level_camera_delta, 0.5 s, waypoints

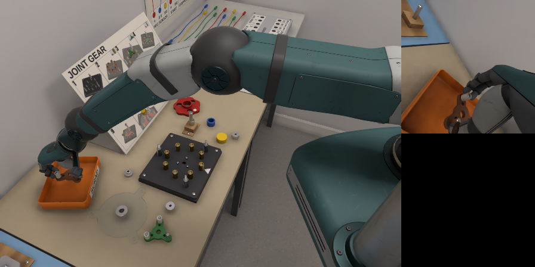R -358 657 489, 2 99 12, -99 0 12, 54, tips 15 12 124, 24 82 126, 7 80 126. Base. Camera 733, 0 72 70, 100 -1 0

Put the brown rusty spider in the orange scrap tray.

R499518500500500500485t501507500i500496500m501498499 B500500500
